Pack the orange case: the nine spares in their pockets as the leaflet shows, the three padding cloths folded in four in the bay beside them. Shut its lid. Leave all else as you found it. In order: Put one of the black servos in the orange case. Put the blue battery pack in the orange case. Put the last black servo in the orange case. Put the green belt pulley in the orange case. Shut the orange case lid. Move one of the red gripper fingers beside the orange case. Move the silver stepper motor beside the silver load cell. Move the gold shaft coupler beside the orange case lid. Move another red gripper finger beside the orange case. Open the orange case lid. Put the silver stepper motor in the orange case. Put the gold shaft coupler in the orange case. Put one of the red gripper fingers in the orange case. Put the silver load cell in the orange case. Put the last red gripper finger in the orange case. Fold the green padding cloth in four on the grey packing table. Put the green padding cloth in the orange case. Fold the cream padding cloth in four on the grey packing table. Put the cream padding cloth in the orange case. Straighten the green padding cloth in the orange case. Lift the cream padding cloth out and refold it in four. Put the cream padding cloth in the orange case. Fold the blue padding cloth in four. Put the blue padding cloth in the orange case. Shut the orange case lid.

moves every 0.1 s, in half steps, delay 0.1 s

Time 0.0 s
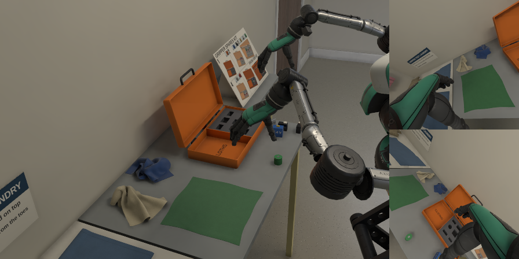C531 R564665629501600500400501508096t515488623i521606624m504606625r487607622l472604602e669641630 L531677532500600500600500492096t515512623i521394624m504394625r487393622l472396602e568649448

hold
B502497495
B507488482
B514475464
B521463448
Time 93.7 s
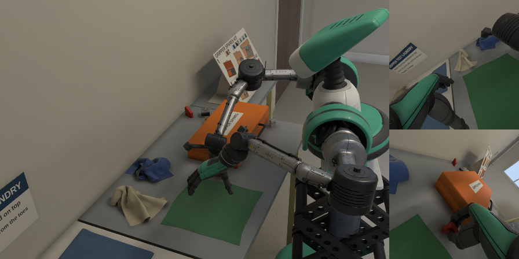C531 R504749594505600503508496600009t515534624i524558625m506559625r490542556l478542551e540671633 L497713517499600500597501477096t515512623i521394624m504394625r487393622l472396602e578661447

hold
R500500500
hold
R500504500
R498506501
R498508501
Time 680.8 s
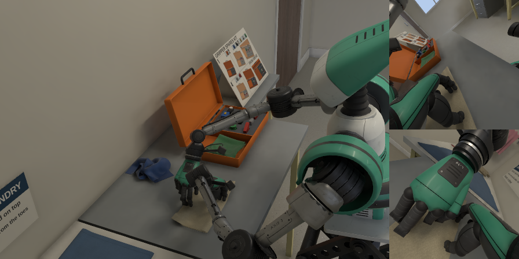C531 R481756560501600500458500409052t514514624i524580625m506580625r490540566l479539559e565686604 L502755549500600501457501410053t515487624i524420625m506420625r490459566l478461559e517711451

R499508496t501517498i499492499m500493499r500500497l501500497 L498506494t501482498i500508500m500508499r500500497l501500497
R498508494t501518497i499491499m500492499 L498506494t501481497i499509499m500508498
R498506494t501515497i500493499m500492499r500500497l501501497 L498506494t501485498i499509499m500508499r500500497l501500497
R498506494t501511498i500493499m500493499r500500497l501501497 L496506493t501490498i499509499m500507499r500500497l501500497
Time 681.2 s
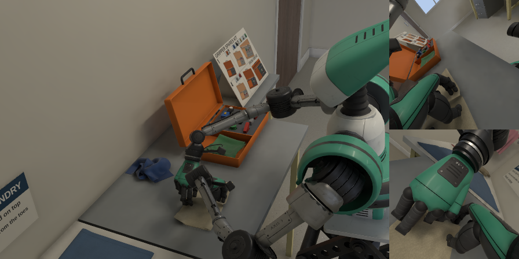C531 R481756559501600500458500409028t515529622i523572624m506573624r490540563l479539557e565686603 L502755548500600501457501410028t516470622i523427625m506428624r490460563l479461557e517711450

R499504496t501507499i500494500m500494500 L496506493t501493499i500507499m500506500
R499504496t500505499i500495500m500495500r500500497l500500498 L497506492t500496499i500506499m500505500r499500497l500500498
R499506496t500505499i500495500m500495500l500500498 L497506492t500496500i500505500m500505500l500500498
R499506496t500503500r500501497l500500498 L497506492t500499500i500503500m500503500r500499497
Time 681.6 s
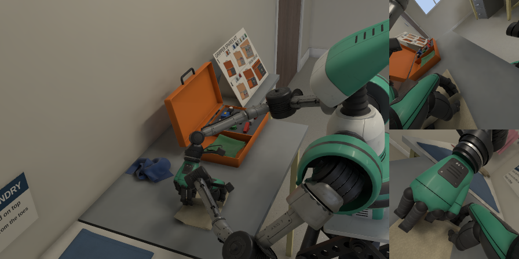C531 R480756558501600500458500409013t516538621i523565624m506566623r490540560l479540554e564686603 L501756547501600501457501410012t516462621i523435624m506435623r490460560l479461554e517711449

R499506496t500504500i500496500m500496500l500501498 L496506493t500496500i500504500m500504500l500499498
R499508496i500496500m500497500r500501498 L496506493t500498500r500499498
R499508496t500505499i500496500m500496500r500501498 L495506491t500495499i500504500m500504500r499499498
R499508496t500505499i499496500m500496500l500501499 Lt500495499i500504500l500499499
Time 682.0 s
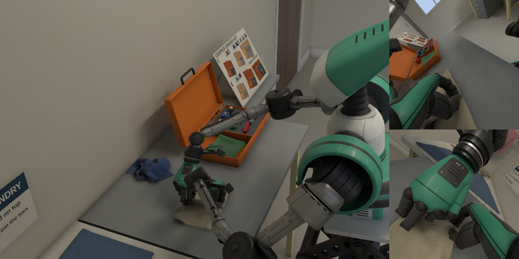C531 R480756557500600499458500409006t516540621i523560624m506561623r490541557l479541552e564686602 L501756547501600501457501410007t516460621i523439624m506439623r490459557l479460552e517711448

R499508496t500506498i499496499m500496499r499501499 L496508493t500493498i500505499m500504499r500499499
R499508496t500507498i499496499m500495499r499502499 L496508493t501493498i500505499m500505499r500498499l500499500
R496508495t501508498 L495508491t501493498i499506499l500499500
L497506491m500505498
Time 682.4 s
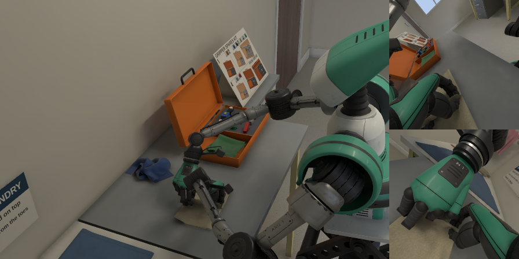C531 R479756556501600500458500409004t516540622i522558623m506559623r490543556l478542551e563686601 L501755546501600501457502410003t516459622i523440624m506441624r490457556l478459551e517711448

R498508494t500509497i500496499m499496499 L495508491t501492497m499505498
R498508494t500509497m499495499 L495508491t501491497i499506498m499506498
R497506492i500495499 L495508491
R497506492 L495506491
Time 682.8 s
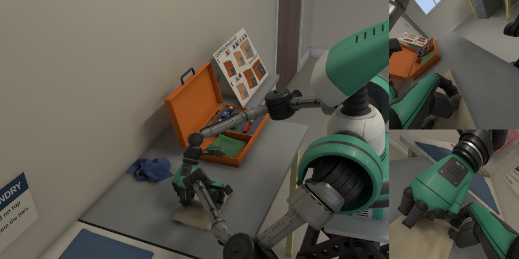C531 R479756555501600500458500409003t516541622i523558624m506559624r490543556l478542551e563686601 L500755545501600501457502410003t516459622i523441624m506442624r490457556l478458551e518711447

R498508494t500510497m500495498
L496508495
Ri499495499
R500508500m500494498
Rt500511496
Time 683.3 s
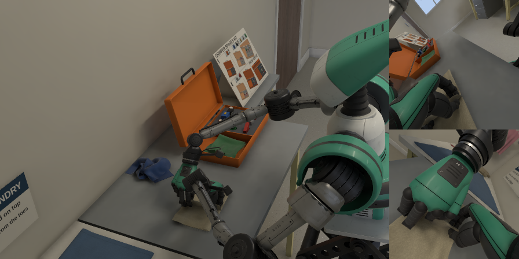C531 R479756554501600500458500409002t516541622i523557624m506558624r490543556l478542551e562686600 L500755544501600501457502410003t516459622i523441624m506442624r490457556l478458551e518710446

hold
Ri499494498
hold
R500506500 L497504497
R500502500 L497500497
R500494500 L497494497
R500486500499502498500 L499484498t501491497
R500478500m500494497 L500474500
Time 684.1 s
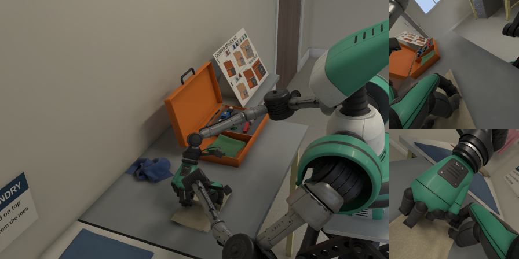C531 R478755554501600500458500409001t516541622i523557624m506558624r490543556l478542551e562686600 L499755544501600501457501410002t516458622i523441624m506443624r490457556l478458551e517710446

R500472500 L500468500498500501500
R498466501 L497464499i500507499m500505498
R496460501t500511496 L494462500
R492456501 L490456501
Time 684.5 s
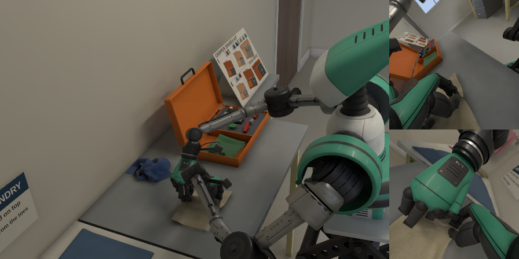C531 R478750554501600499458500409001t516541622i523557625m506557624r490543556l478542551e563684601 L499748543500600500457500410002t516458622i523441625m506443624r490457556l478458551e516708446

R490452501 L490452501t501490496i499507497m500506497
R488450502m499494498 L489448499t501489496
R488448502e490470497 L487448500
R487448500 L485448501m500506498
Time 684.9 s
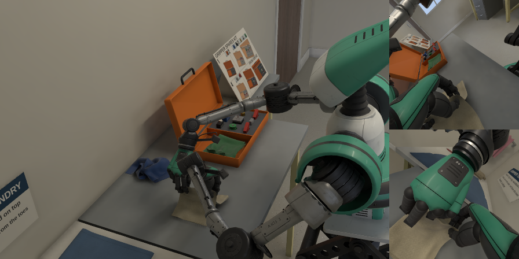C531 R476740555501600499458500409001t516541623i523557625m506557624r490543556l478542551e562680602 L497739544500600500457500410001t516458622i524442625m506443624r490457556l478458551e514706447

R485446499 L484448501
R481446500t500512496 L481448500498500501500
R479446501502500499500 L478446499
R479446501 L477444499
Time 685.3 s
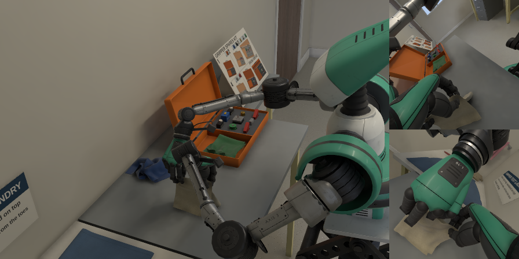C531 R472729555502600499458500409001t516541623i523557625m506557624r490543556l478542551e559674600 L493728544500600500457500410001t516458622i524442625m507443624r490457556l478458551e511701449

R478444499i499493497m500494497 L477446499
R479450501m500493497 L481450500
R483456499 L484458501
R487470500 L487468500
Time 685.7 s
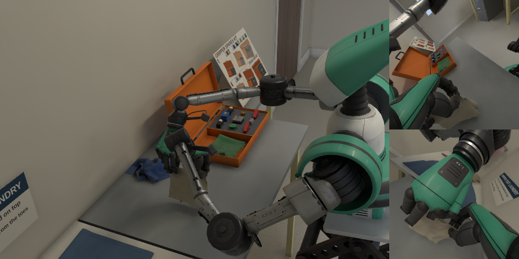C531 R468719555502600500458501409001t516541623i523557625m506557625r490543556l478542551e556670596 L489718544500600500457500410001t516458622i524442625m507443624r490457556l478458551e508697452

R492480501 L492478501
R498490501
hold
L500500500
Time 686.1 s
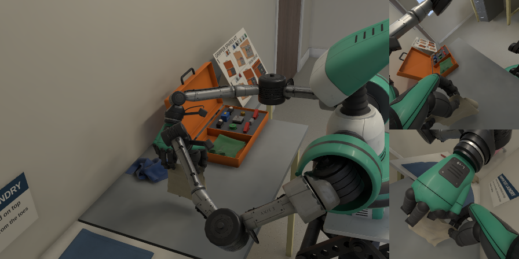C531 R467715555502600500458501409001t516541623i523557625m506557625r490543556l478542551e555667594 L487714544500600500457500410001t516458622i524442625m507443624r490457556l478458551e507695454

R500500500
hold
B500497500
B501487500
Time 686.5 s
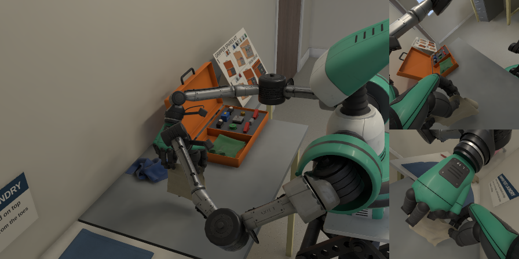C531 R467715555502600500458501409001t516541623i523557625m506557625r490543556l478542551e555667594 L487714544500600499457500410001t516458622i524442625m507443624r490457556l478458551e507695454

B503473500
B504459500
B505448499
B506440499
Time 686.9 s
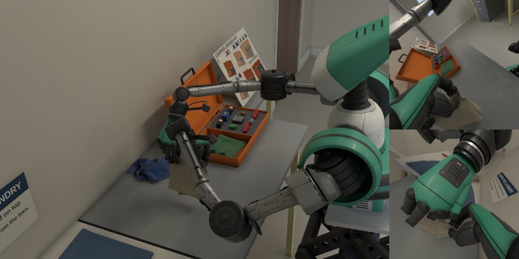C531 R470715566502600501458501409001t516541623i523557625m506557625r490543556l478542551e558667602 L491714555501600500457500410001t516458622i524442625m507443624r490457556l478458551e510695463

B507436500
B506436500
B506438500
B506445499
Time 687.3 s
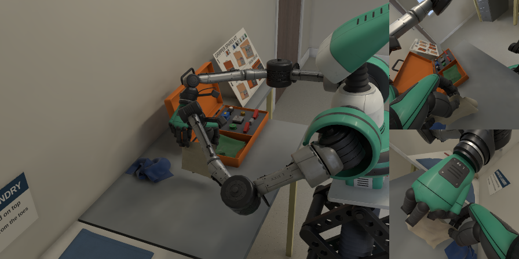C531 R479715591502600500457501410001t516541623i523557625m506557625r490543556l478542551e566667626 L500714580500600499457500410001t516458622i524442625m507443624r490457556l478458551e518695487

B505455500
B503468499
B501482500
hold
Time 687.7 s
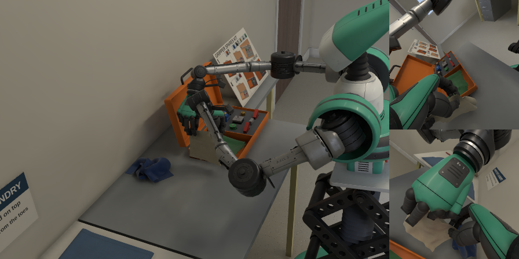C531 R485715608502600500457500410001t516541623i523557625m506557625r490543556l478542551e573667644 L506714597500600499457499410001t516458622i524442625m507443624r490457556l478458551e524695504

hold
hold
hold
hold
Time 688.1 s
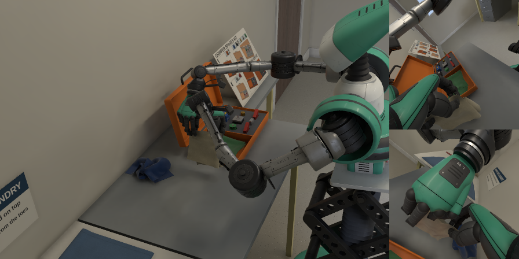C531 R485715607502600500457501410001t516541623i523557625m506557625r490543556l478542551e573667645 L505714596500600500457500410001t516458622i524442625m507443624r490457556l478458551e525695506

hold
hold
hold
hold
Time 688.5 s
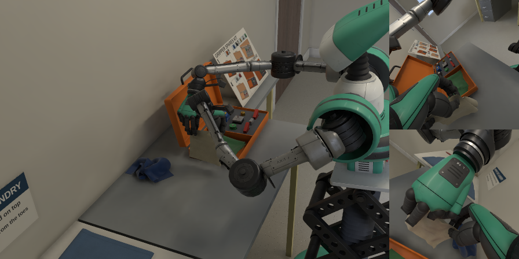C531 R485715607502600500457501410001t516541623i523557625m506557625r490543556l478542551e573667646 L506714596500600499457500410001t516458622i524442625m507443624r490457556l478458551e525695506

hold
R501504502 L503504501
R503508501 L503510501
R503518501 L503518503
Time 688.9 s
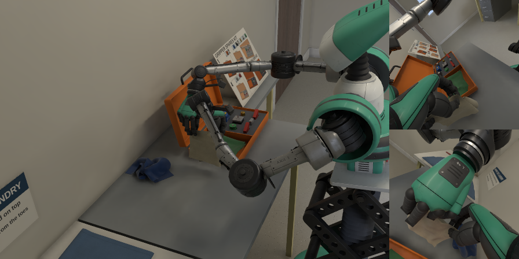C531 R485716608502600500457501410001t516541623i523557625m506557625r490543556l478542551e573668645 L506714596500600499457500410001t516458622i524442625m507443624r490457556l478458551e525695506

R503524503 L504524507
R507528508498498501500 L508528512
R509528514 L510530518
R512524523497498503500 L515526525499500503500
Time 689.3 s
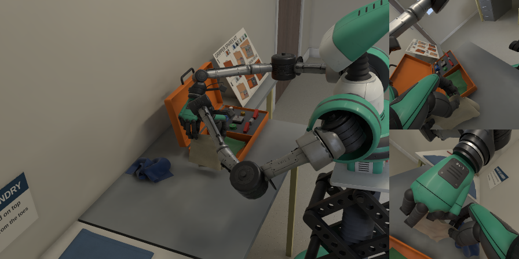C531 R486720609502600500458500409001t516541623i523557625m506557625r490543556l478542551e574670646 L507719598500600499457500410001t516458622i524442625m507443624r490457556l478458551e526697506

R514520529497500503500 L517520530497500503500
R516514535497500503500 L518514534497500503500
R517514538494500502500 L519512538496500501500
R518512540494500502500 L517512538494500502500
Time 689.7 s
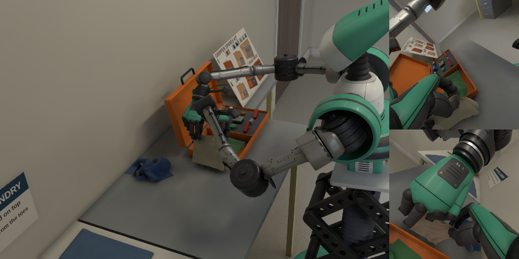C531 R489725614500600498458498409001t516541623i523557625m506557625r490543556l478542551e577673651 L510724604499600497457497410001t516459622i524442625m507443624r490457556l478458551e526698510

R517512538494500502500 L517512538493500504500
R517512538492500503500e522508528 L519512538493500504500
R517512538492500503500 L519510538495500504500
R520512540492500503500 L519512538495500504500
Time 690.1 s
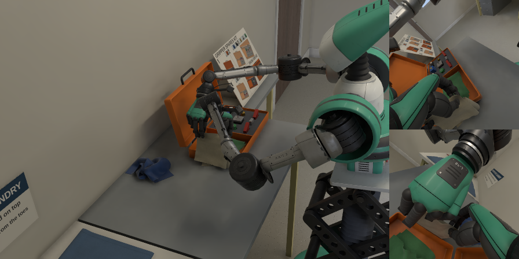C531 R492727622498600493458492409001t516541623i523557625m506557625r490543556l478542551e582676657 L514726612497600493457492410001t516459622i524442625m507443624r490457556l478458551e526698518

R519512538492500503500 L517514538495500504500
R517516537494500502500 L517516538494500502500
R516518535494500502500 L517516537494500502500
R517520537494500502500 L518518534495500504500
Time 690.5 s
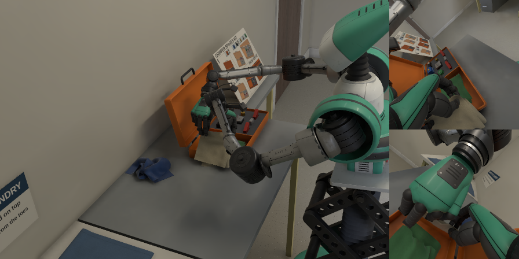C531 R496730629496599488458488410001t516541623i523557625m506557625r490543556l478542551e587679662 L517729619495599488457487411001t516459622i524442625m507443624r490457556l478458551e527697526

R517520537494500502500 L518518534495500504500
R516520535496500501500 L516520535
R515520531496500501500 L515520533497500503500
R515522531 L515520531
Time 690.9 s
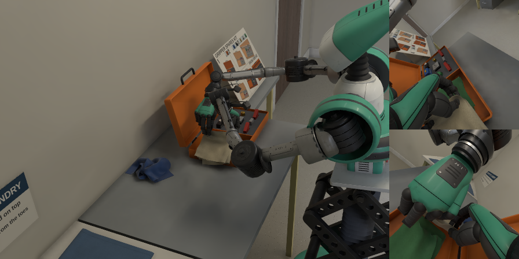C531 R499734636494599485459484410001t516541623i523557625m506557625r490543556l478542551e591682665 L520733626493599485457484411001t516459622i524442625m507443624r490457556l478458551e529697533

R512520530 L514518529
R512518528 L513518527502500499500
R513518527502500499500 L513518527
R513518525e508498506 L513518525502500499500
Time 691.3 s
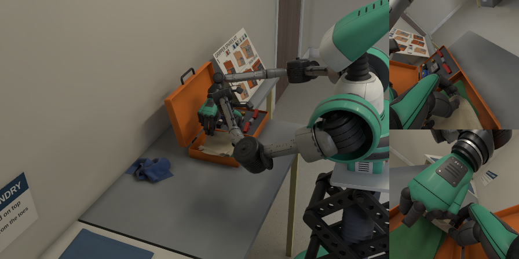C531 R502738642494599484459483411001t516541623i523557625m506557625r490543556l478542551e593684666 L523738632493599485457483411001t516459622i524442625m507443624r490457556l478458551e531697538

R510516524504500499500 L513516525504500499500
R510512522504500499500 L512514521
R510514522504500499500 L511514520504500499500
R510512522506500498500 L510512522506500498500
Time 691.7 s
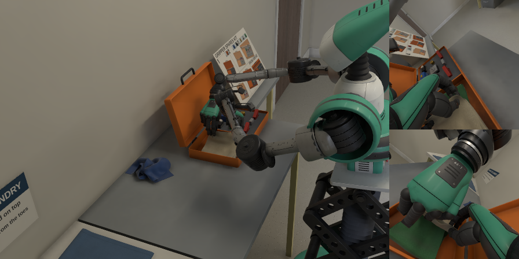C531 R504742647495599486458485410001t516541623i523557625m506557625r490543556l478542551e594684667 L526741637494599486457484411001t516459622i524442625m507443624r490457556l478458551e534698542

R509512520506500498500 L509512520508500497500
R508510518506500498500 L508508516508500497500
R507508514506500498500i499493498 L509508514506500498500
R505506509506500498500 L506504511506500498500
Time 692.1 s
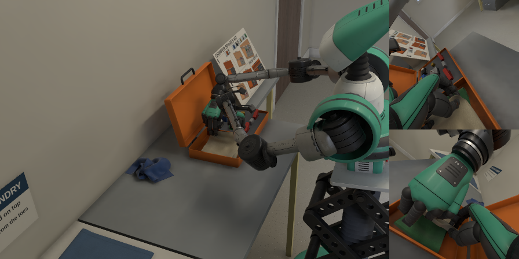C531 R506744651496599490458489410001t516541623i523557625m506557625r490543556l478542551e595684667 L527743641495599490457489410001t516459622i524442625m507443624r490457556l478458551e536699544

R502502506 L504504507
R501500504502500499500t500512495i499492498
hold
Rt500513495
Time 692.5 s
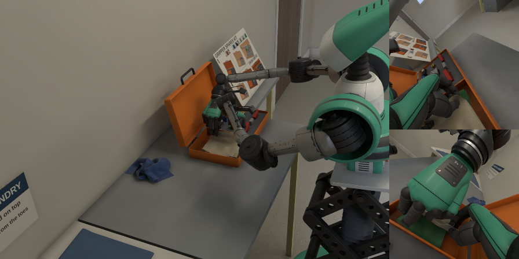C531 R507745653497600492458492409001t516541623i523557625m506557625r490543556l478542551e595684667 L528744642496600492457491410001t516459622i524442625m507443624r490457556l478458551e537700545

hold
Ri499493497m500493497
Rt500511496i499495498m500495498r500500501l500500501 Lt501491497i499506499m499504498r500501501
Rt499501499i500502499m500501499r500499502l501498502 L500498500t500501500i499499500m499498500r500502503l501502502
R500500500501500497500t499489501i501509500m500509500r500498505l500499504 L500498500501500497500t500512502i500492501m500491501r500503508l500501504
Rt499485501i501512500m500511500r500498508l500498505 Lt499516502i500490500m500489501r500502505l501502505
R501498497502500499500t499484501m500510501l500499504 L500498500502498499500t500515502i501491501m500490501r500501503
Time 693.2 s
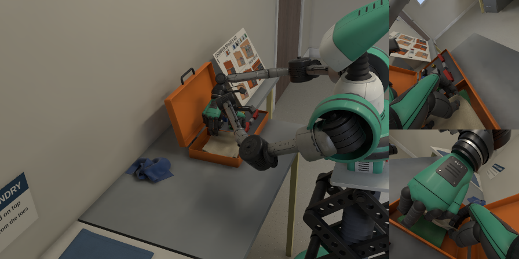C531 R507745653498600492458492409010t516536623i523561625m506561624r490541559l478540554e595684667 L528744642497600493457492410011t516464623i523438625m506438625r490459561l478460554e537700545

R502498499504500499500t499492501m500505501 L500496500504498499500t500508500i500496500m500495500r500500502l500500502
R503496501r500500502l501500502 Lt500502500m500499500l500500502
R501496502503500497500r500500502 L501496502504500499500r500500502
R503496501t500499500i500501501m500501500l501500502 L501496504504500499500t500501500i500498500m500499500r500500502l500500502
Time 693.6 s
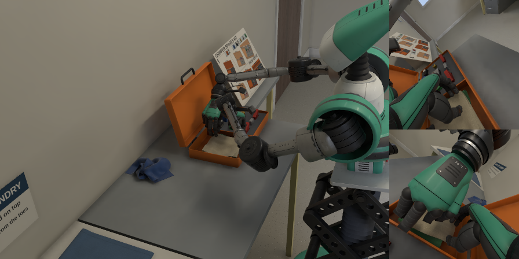C531 R507744653499600494458494409029t515525625i524569625m506569625r490541565l478539558e595683667 L528744642498600494457494410029t515475624i524432625m506431625r490460564l478460557e537700544

R503494501504500499500 L501494504r500500502
R503488503i500501500 L503488503502500499500l500500502
R501482502504500499500l500500501 L503480503504500499500t500501500l501500501
R500472500 L500472500
